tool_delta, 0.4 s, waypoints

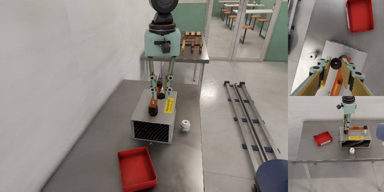R 57 370 657, 0 100 0, -100 0 5, 30. Camera 599, -2 51 86, 100 3 0

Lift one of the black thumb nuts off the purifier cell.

R509479507501500576489
